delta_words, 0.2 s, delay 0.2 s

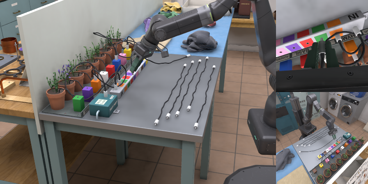R -33 545 1370, -49 86 10, -46 -16 -88, 12. Base. Camera 640, -1 43 90, 100 3 0

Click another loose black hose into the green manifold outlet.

R left 33 down 17 away 11 tipaway 11 ccw 9 tipleft 6 close 12
